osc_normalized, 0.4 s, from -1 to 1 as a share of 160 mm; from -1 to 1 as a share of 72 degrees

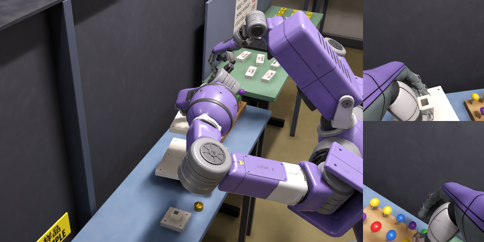R 560 -329 217, 0 0 -100, 100 0 0, 28, tips 15 25 124, 24 68 125, 6 68 125, -10 40 66. L 521 -3 243, 8 -49 -87, -98 -18 1, 21, tips 15 -28 124, 23 -63 125, 6 -64 125, -11 -43 56. Camera 50 1063 980, 36 -75 -55, -90 -44 2

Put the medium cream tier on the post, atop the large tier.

[0.000, 0.000, 0.000, 0.000, 0.000, 0.000, 0.41, 0.000, 0.000, 0.000, 0.000, 0.000, 0.000, 0.000, 0.000, 0.000, 0.000, 0.000, 0.000, -0.001, 0.003, -0.099, 0.000, 0.000, 0.000, 0.88, 0.002, -0.006, -0.006, 0.003, -0.008, 0.005, 0.000, 0.000, 0.000, 0.000, 0.000, 0.000]
